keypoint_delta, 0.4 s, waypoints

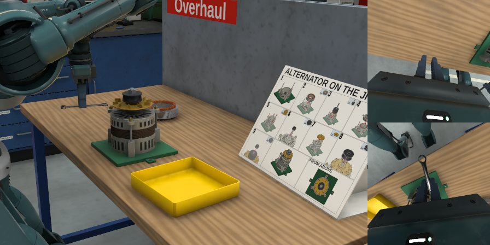R -300 398 1395, 0 100 0, -31 0 95, 9. L -368 349 1694, 0 100 0, 52 0 -86, 14. Base. Camera 547, 0 31 95, 100 -1 0

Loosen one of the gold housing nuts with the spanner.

R500510502497500509503500491 L500500500 B500500500
